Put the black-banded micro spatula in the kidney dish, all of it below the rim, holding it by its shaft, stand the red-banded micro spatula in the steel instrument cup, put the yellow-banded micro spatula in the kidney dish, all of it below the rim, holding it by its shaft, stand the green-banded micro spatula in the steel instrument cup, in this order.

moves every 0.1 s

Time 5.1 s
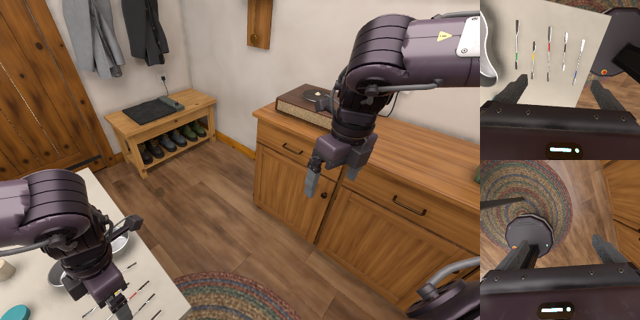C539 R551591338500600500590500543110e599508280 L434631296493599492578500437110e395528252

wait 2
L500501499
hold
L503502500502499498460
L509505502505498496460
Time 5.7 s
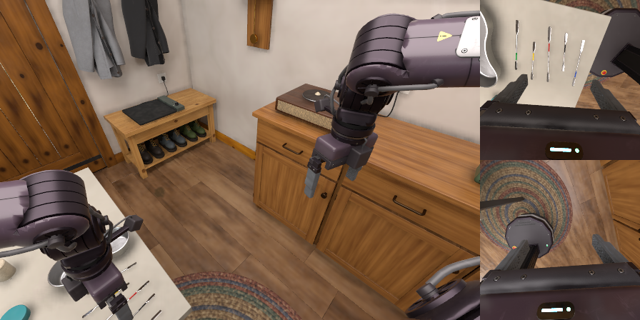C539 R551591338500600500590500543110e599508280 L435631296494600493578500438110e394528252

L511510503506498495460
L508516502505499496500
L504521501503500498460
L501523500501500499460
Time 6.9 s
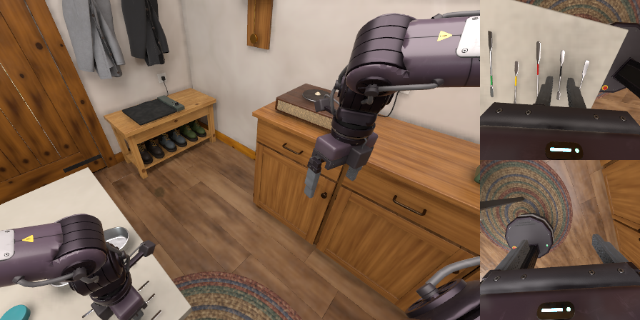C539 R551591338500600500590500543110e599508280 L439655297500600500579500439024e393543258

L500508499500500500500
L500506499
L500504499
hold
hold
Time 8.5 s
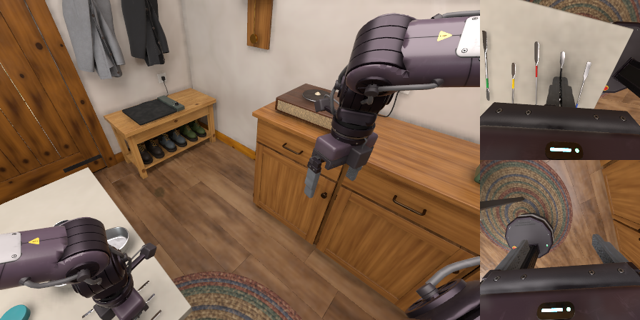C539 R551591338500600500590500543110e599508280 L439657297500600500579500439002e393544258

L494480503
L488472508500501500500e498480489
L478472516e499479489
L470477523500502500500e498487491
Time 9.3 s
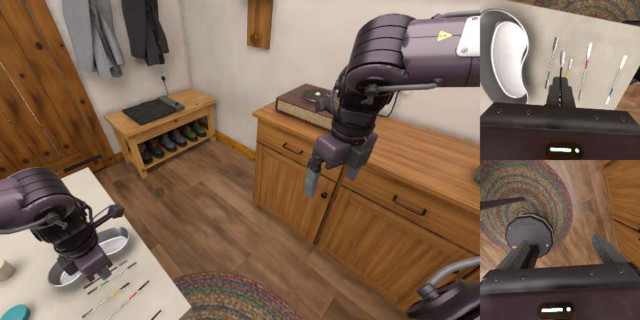C539 R551591338500600500590500543110e599508280 L417642314501600499576499435002e391539253

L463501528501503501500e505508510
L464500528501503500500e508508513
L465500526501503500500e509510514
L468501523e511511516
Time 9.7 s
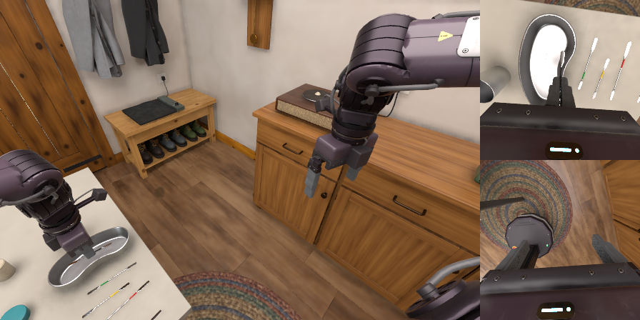C539 R551591338500600500590500543110e599508280 L401642327501600500573499431002e393544258

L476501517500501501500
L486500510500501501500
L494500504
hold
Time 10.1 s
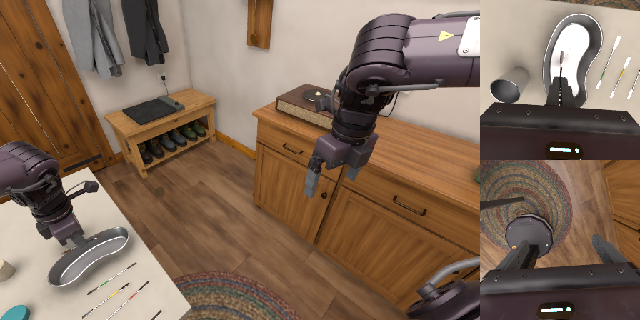C539 R551591338500600500590500543110e599508280 L394642333500600500572500430002e396546262

hold
hold
L500501499503500498500
L500501500505500495500
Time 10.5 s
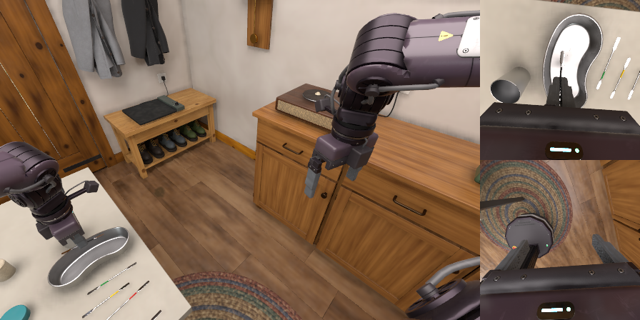C539 R551591338500600500590500543110e599508280 L394642333501600501572500430002e395546261

L500503500508500492500
L500507500510500490500
L500517500508500493500
L500527499504499496500
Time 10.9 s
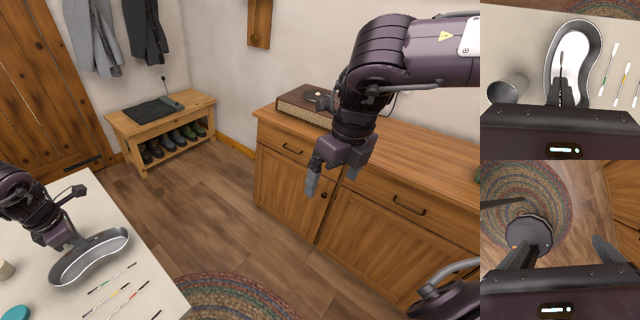C539 R551591338500600500590500543110e599508280 L394646334512598513572500430002e388550254

L500528500
L500523500
L501515499
L500508498501500500511
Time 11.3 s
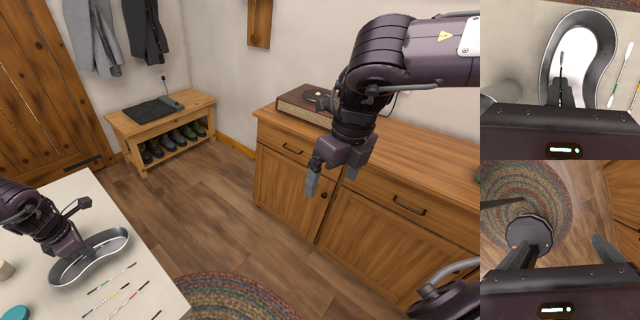C539 R551591338500600500590500543110e599508280 L394656333514598514572500431002e388556255

hold
hold
hold
hold
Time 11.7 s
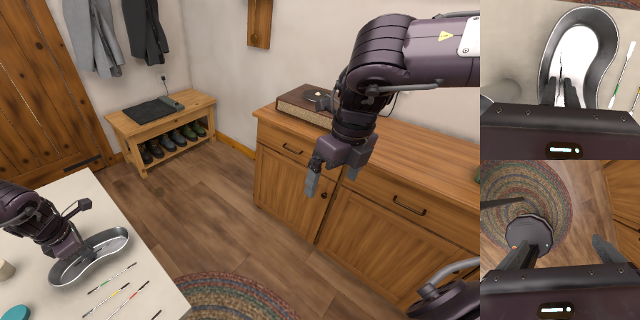C539 R551591338500600500590500543110e599508280 L394656333514598515572500431013e388556254

L500501499
hold
hold
L500493499
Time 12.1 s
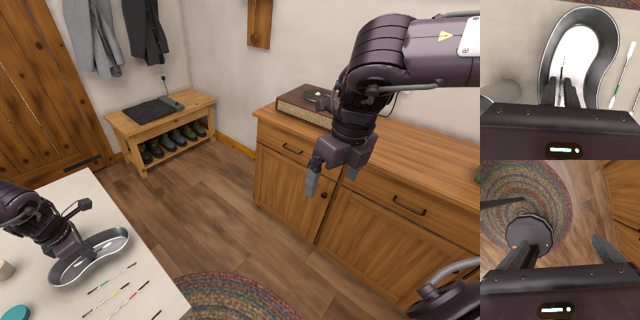C539 R551591338500600500590500543110e599508280 L394656333514598515572500431013e388556254

L500485499500500500511
L502476498499500501500e501483499
L506471494498500502500e502479499
L515478486495499504500e503482500
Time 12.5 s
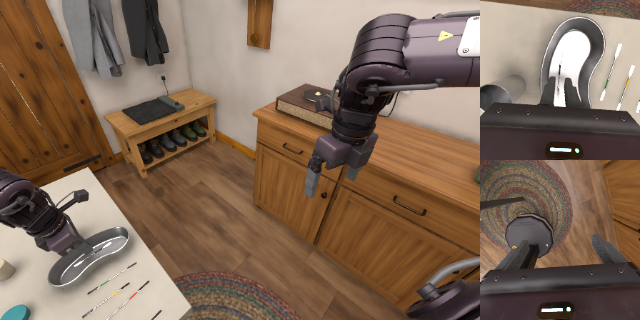C539 R551591338500600500590500543110e599508280 L395647333512598513572500431023e388550253

L524489478492499507500e506486504
L533497471489498510500e511489511
L538500466488497511500e515490516
L540501464487497512500e520492521
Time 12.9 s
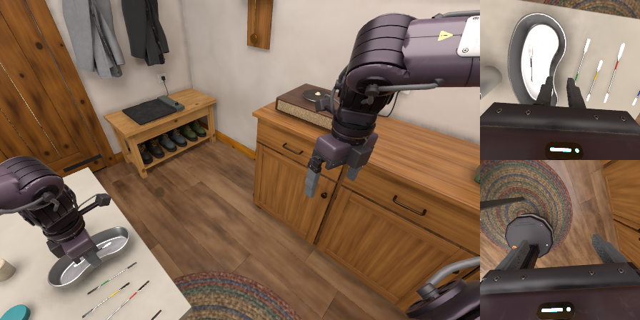C539 R551591338500600500590500543110e599508280 L409644321499600499574500433024e391545256

L540502464486498512500e526494526
L539505466487498511500e533491529
L536507469488497509500e538486528
L526507476490498507500e532492522
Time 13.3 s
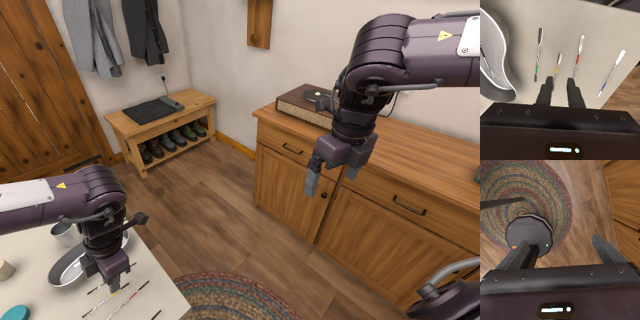C539 R551591338500600500590500543110e599508280 L426645306482596479577500436024e404540267

L515505484494499504500e523495514
L507503491497499502500
hold
hold
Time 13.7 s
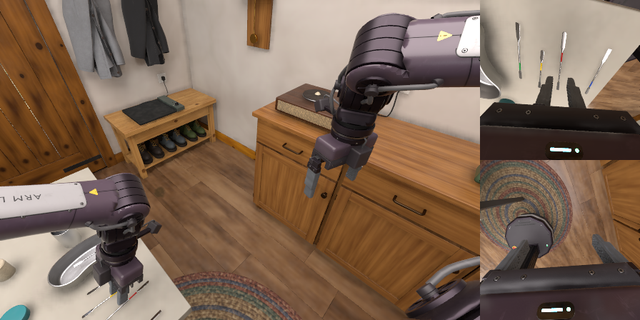C539 R551591338500600500590500543110e598508280 L430646302478594473578500437024e410539271

hold
L500512499
L500522500
L500523500
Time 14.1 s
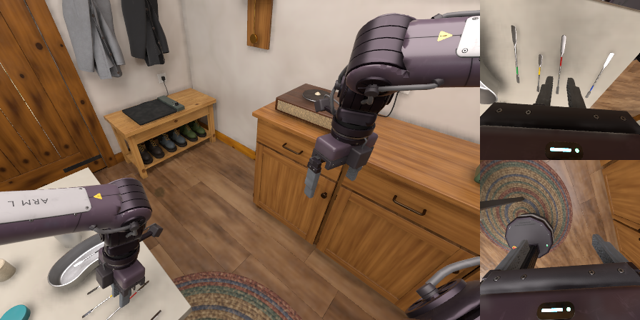C539 R551591338500600500590500543110e598508280 L430651302478594473578500437024e410542272

L500519499
L500514499
L500508499
hold
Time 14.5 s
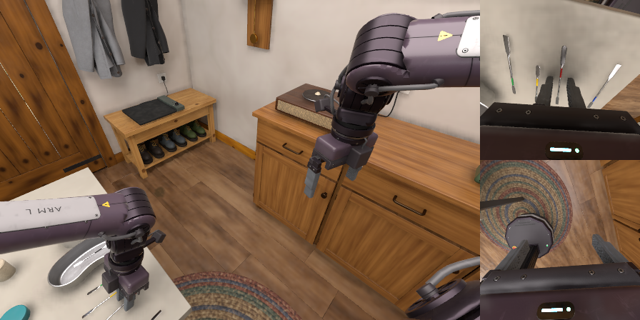C539 R551591338500600500590500543110e599508280 L430657302478594473578500437024e411546274

L500502499500501500476
hold
hold
hold
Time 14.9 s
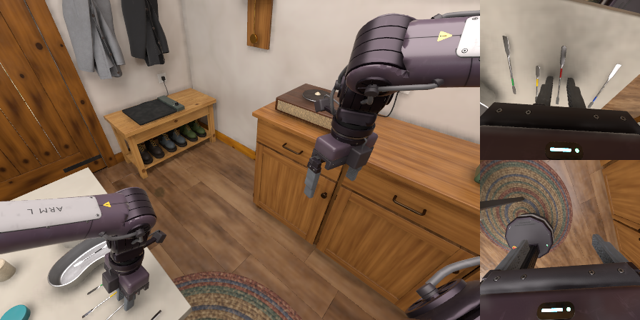C539 R551591338500600500590500543110e598508280 L430657303478594473577500436024e411547274

hold
hold
hold
hold
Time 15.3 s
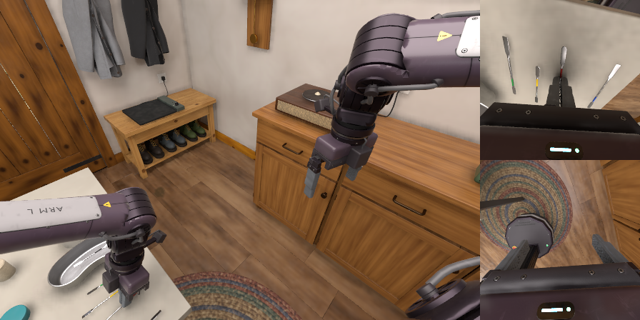C539 R551591338500600500590500543110e598508280 L430657303478594473577500436002e411546274

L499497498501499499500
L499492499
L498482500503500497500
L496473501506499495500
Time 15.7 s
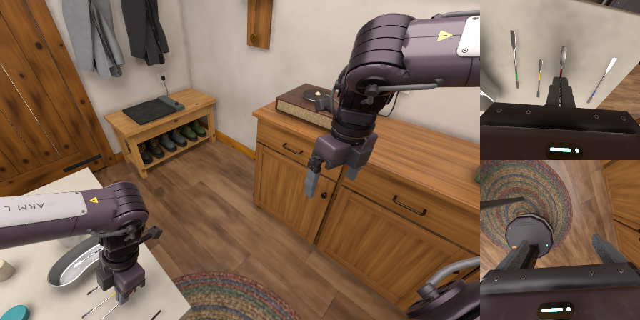C539 R551591338500600500590500543110e598508280 L429651303481595477578500437002e408543271

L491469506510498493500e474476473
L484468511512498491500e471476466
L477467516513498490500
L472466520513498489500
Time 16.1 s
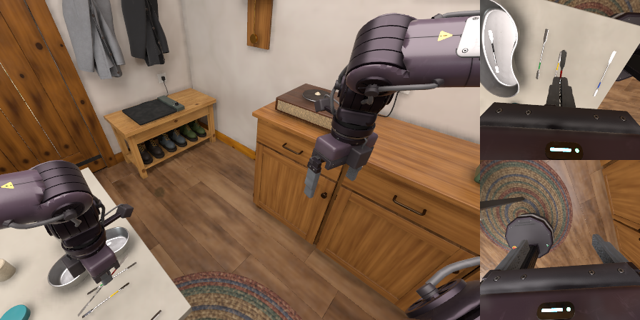C539 R551591338500600500590500543110e599508280 L422636309495600494580500440002e395534257

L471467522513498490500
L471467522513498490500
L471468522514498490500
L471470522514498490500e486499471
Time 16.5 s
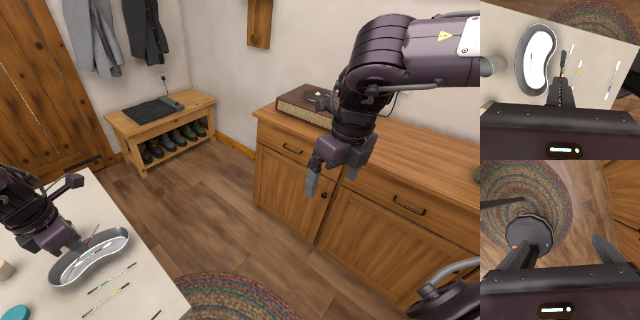C539 R551591338500600500590500543110e599508280 L409621320511598515582500442002e385532240

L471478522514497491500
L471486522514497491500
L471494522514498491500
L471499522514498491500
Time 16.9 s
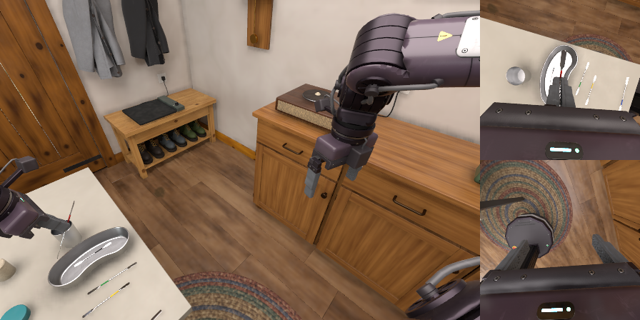C539 R551591338500600500590500543110e599508280 L396616330523591535584500445002e380537231

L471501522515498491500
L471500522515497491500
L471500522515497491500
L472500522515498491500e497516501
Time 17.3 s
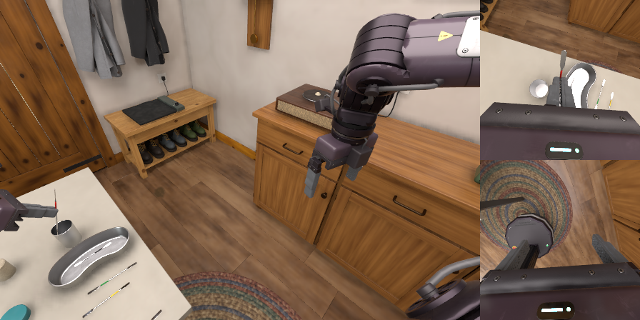C539 R551591338500600500590500543110e599508280 L383616340534576555585500448002e377545228

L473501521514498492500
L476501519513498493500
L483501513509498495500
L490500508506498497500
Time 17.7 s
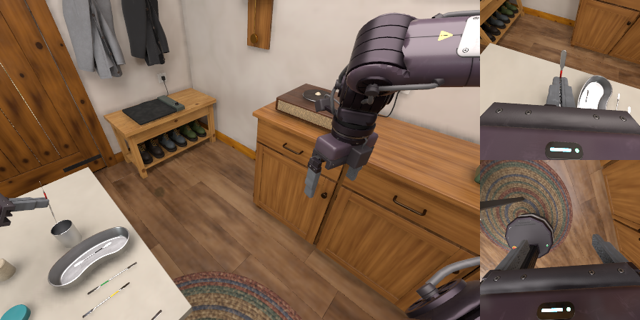C539 R551591338500600500590500543110e599508280 L374616348539563567587500450002e376552229

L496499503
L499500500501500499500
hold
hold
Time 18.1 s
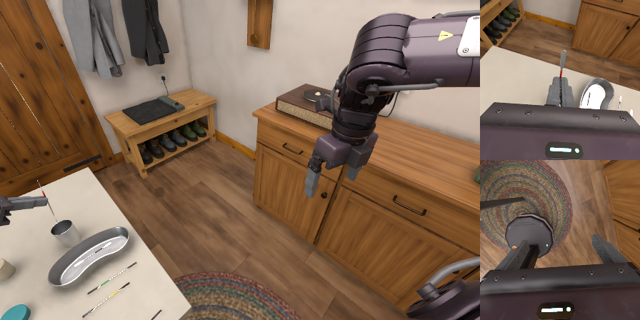C539 R551591338500600500590500543110e599508280 L373616348539561568587500450002e376554229

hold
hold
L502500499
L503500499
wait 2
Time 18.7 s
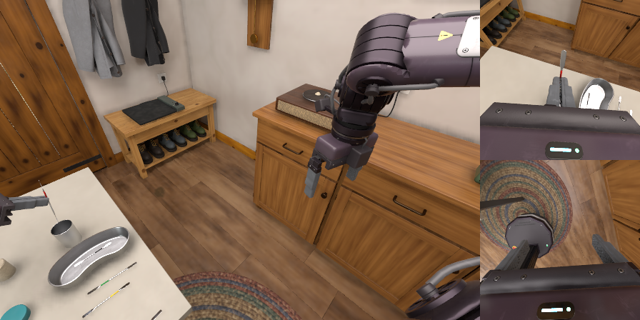C539 R551591338500600500590500543110e599508280 L373616348539561568587500450002e376554229

hold
L500501499497500502500
L500503499493500505500
L501511499492500505500
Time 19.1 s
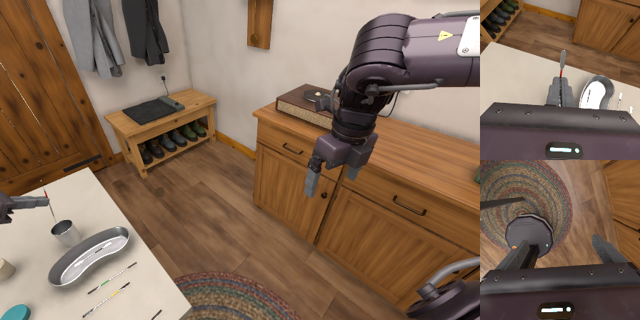C539 R551591338500600500590500543110e599508280 L373617348537567564587500450002e377552231

L501521499493500504500
L500533498495500503500
L500537499
L500531499
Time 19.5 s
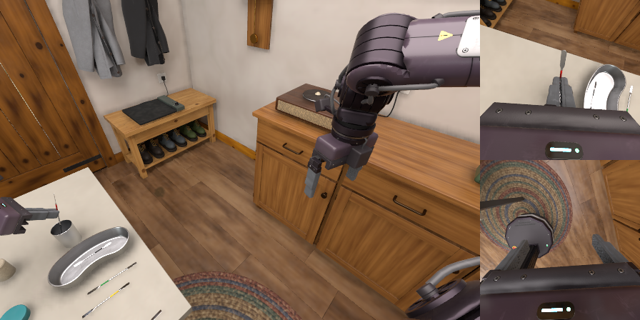C539 R551591338500600500590500543110e599508280 L373631348535572560587500450002e378555236

L500521499
L500512498
L501508498500500500511
hold
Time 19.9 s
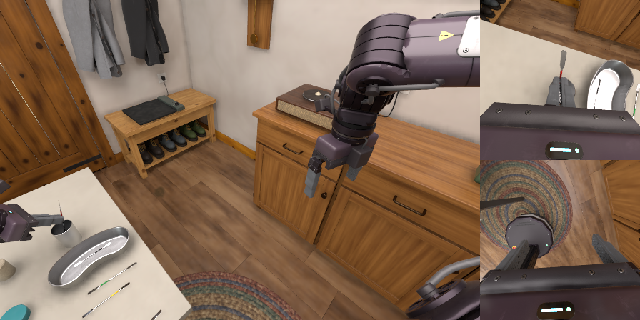C539 R551591338500600500590500543110e599508280 L373636348535572560587500450002e378558238

hold
hold
hold
hold
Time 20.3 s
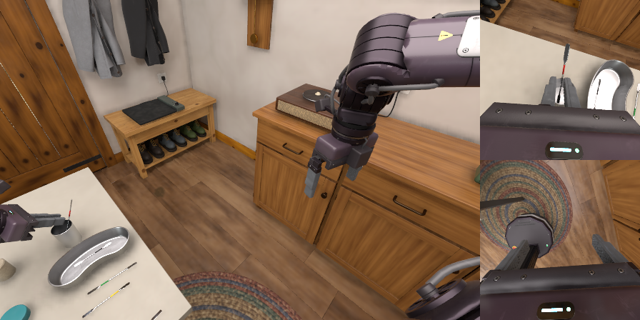C539 R551591338500600500590500543110e599508280 L373635348535572560587500450013e379558238

hold
hold
L499498497
L499496495499500501500
L502493489495502503500e501486501
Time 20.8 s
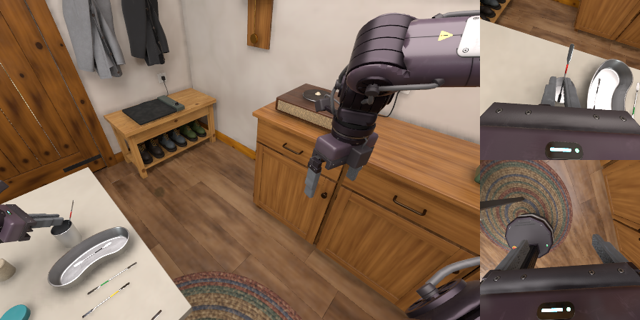C539 R551591338500600500590500543110e599508280 L373635347534573560587500450013e378558237

L507491482492503505500e502478500
L517493477490504506500e501480497
L525497473489505507511e500483494
L531499471488506508500e501485496
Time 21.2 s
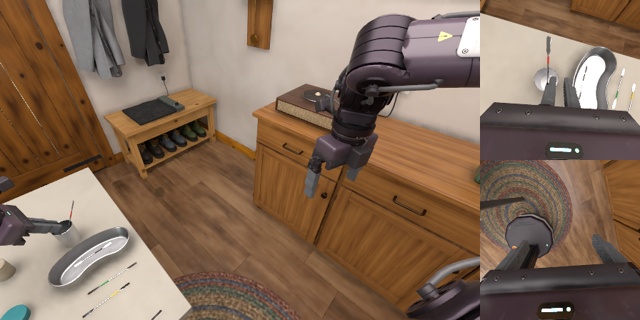C539 R551591338500600500590500543110e599508280 L379632338530583547584500445013e378549234

L533500470488506508500e503483499
L535503470488506508500e504485502
L535505470488506509500e503493504
L535510469488505509500
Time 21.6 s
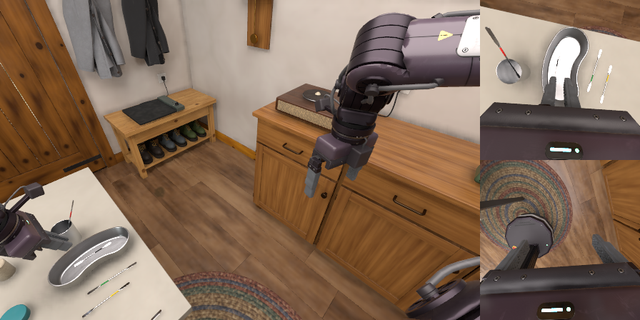C539 R551591338500600500590500543110e599508280 L394632325522593529578501438013e379544233

L535515469488505509500
L535519470489506509500
L534522471489506510500
L531522472490505509500
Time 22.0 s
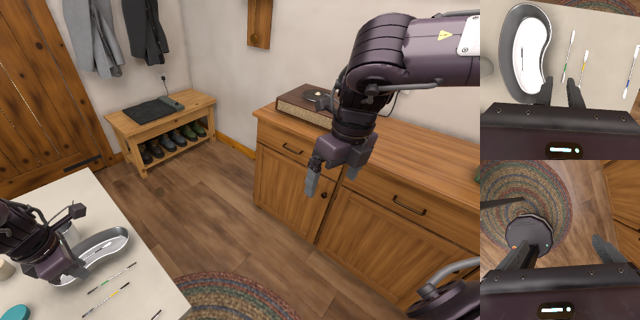C539 R551591338500600500590500543110e599508280 L409640312509599511573501432024e381543239

L527519476491504508500e512498524
L519513483494503506500e511497520
L511508489496502503500e508498513
L505505494498501501500
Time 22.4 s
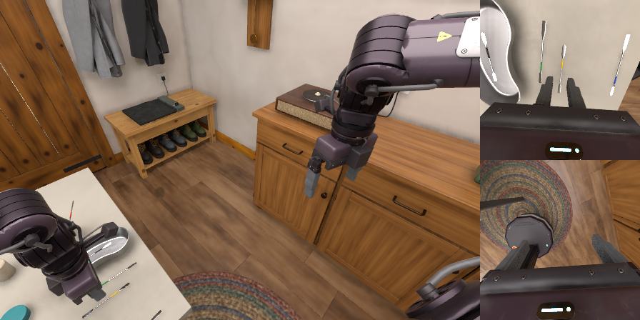C539 R551591338500600500590500543110e599508280 L417646304500600500570500428024e385543247

hold
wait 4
L499501499
hold
hold
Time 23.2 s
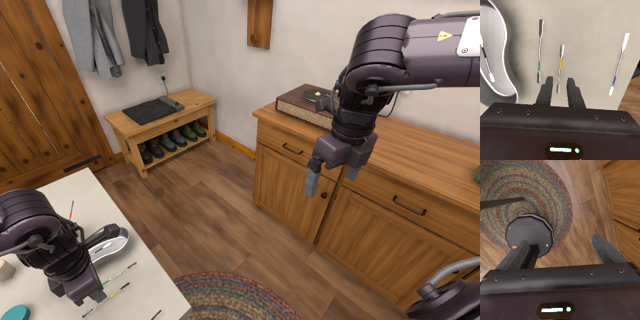C539 R551591338500600500590500543110e599508280 L418646304500600500569500428024e385543247

L500501499
hold
L500503499
L500512499
L500521499
L499523500
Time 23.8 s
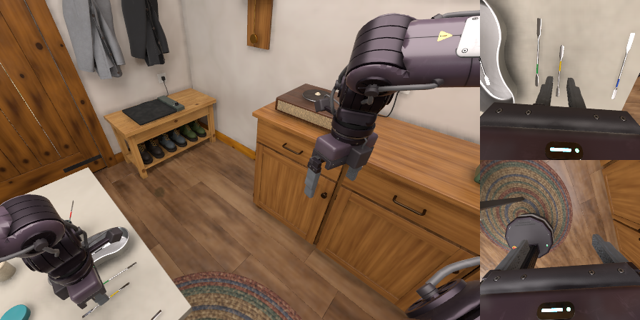C539 R551591338500600500590500543110e599508280 L418651304500600500569500428024e385545249

L499521500
L500515499
L500508498
hold
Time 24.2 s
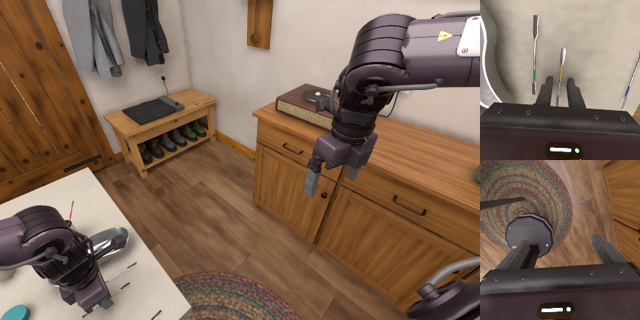C539 R551591338500600500590500543110e599508280 L418658304500600500569500428024e386549250

hold
L500502499500500500476
hold
hold
hold
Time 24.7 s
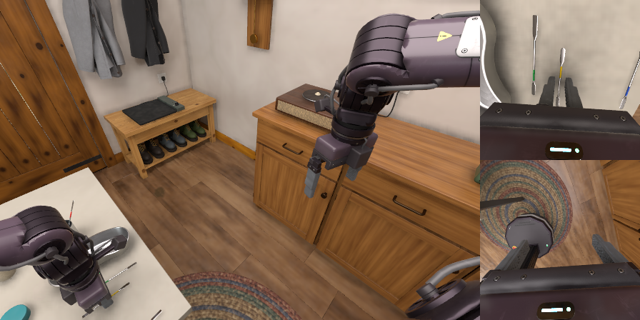C539 R551591338500600500590500543110e599508281 L418658304500600500569500428010e386549250

hold
hold
hold
hold
L499495499
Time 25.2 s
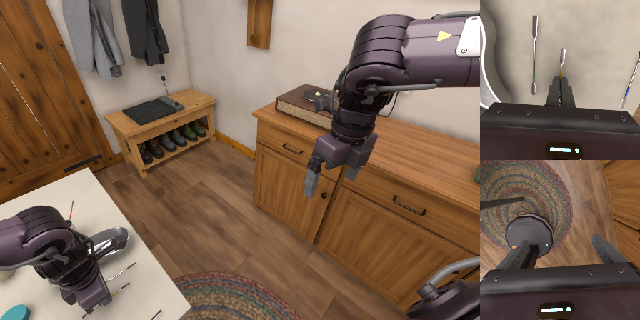C539 R551591338500600500590500543110e599508281 L418658304500600500569500428002e386549250

L498487501
L493476508500499500500
L487468516e504480499
L478471527500499500500
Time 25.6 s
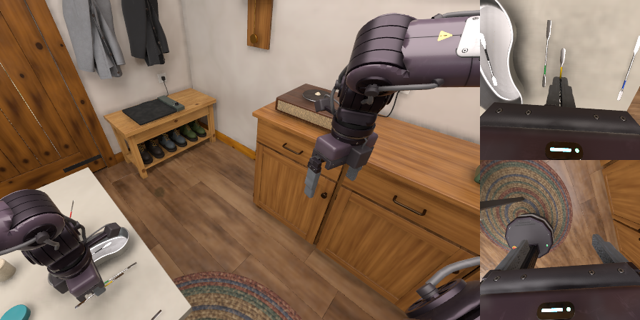C539 R551591338500600500590500543110e599508280 L415648308500600500570500429002e386544249

L471480536500498500500
L469491539500498500500
L471498536500498500500
L478500526
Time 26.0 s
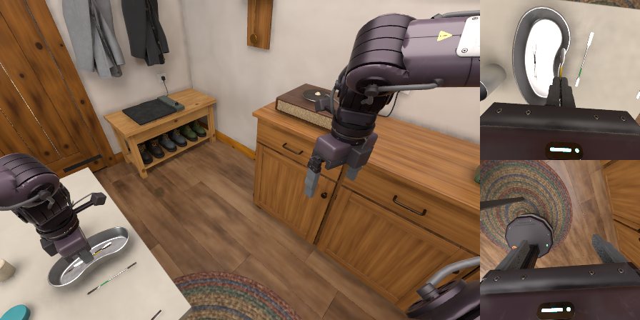C539 R551591338500600500590500543110e599508280 L402642325501600499572499431002e392544257

L487500516501499501500
L494500506
L498501500
L499501499
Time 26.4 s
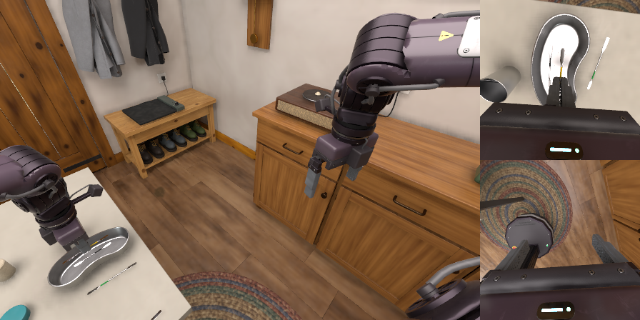C539 R551591338500600500590500543110e599508280 L398642329500600500573500431002e394545260

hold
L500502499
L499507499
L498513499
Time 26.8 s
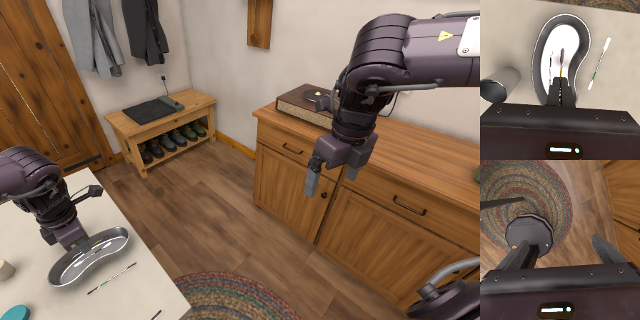C539 R551591338500600500590500543110e599508280 L398643329500600500573500431002e394545260

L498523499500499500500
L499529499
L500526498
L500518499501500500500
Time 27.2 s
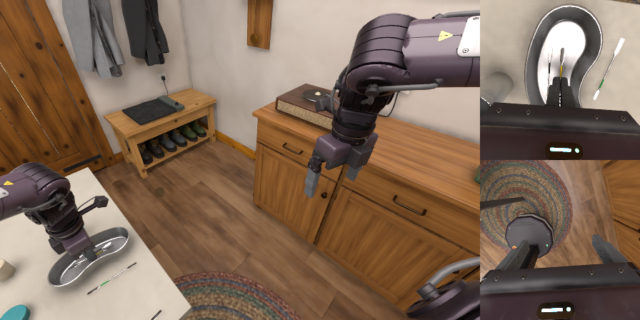C539 R551591338500600500590500543110e599508280 L398654329500600499573500432002e395552262

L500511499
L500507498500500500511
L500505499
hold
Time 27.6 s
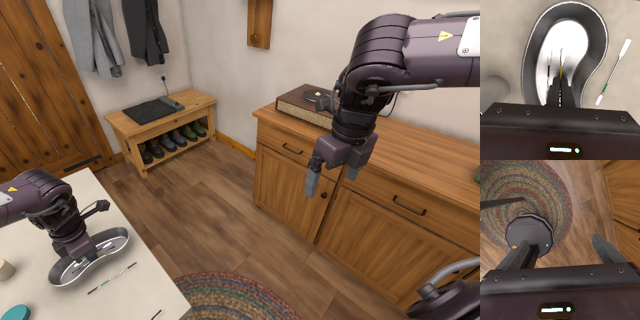C539 R551591338500600500590500543110e599508280 L397657330500600500573500432006e395554262

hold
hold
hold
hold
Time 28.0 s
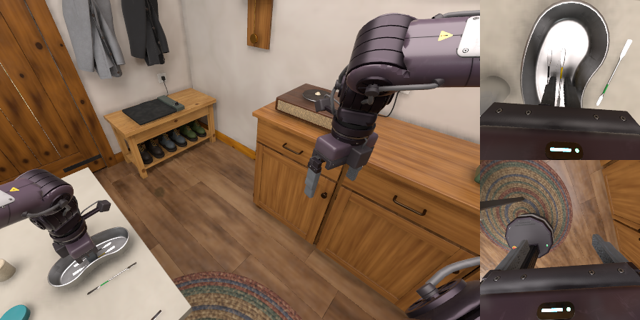C539 R551591338500600500590500543110e599508280 L398657329500600500573500432013e395554263

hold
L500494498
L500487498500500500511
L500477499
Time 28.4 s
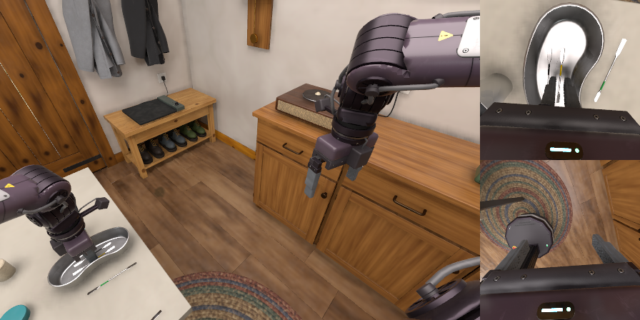C539 R551591338500600500590500543110e599508280 L398653329500600500573500432013e395552262

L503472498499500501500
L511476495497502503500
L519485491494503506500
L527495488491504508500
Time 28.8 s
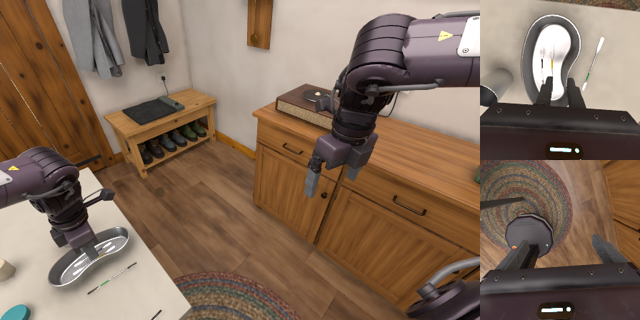C539 R551591338500600500590500543110e599508280 L404644327493600493571500430024e397546263

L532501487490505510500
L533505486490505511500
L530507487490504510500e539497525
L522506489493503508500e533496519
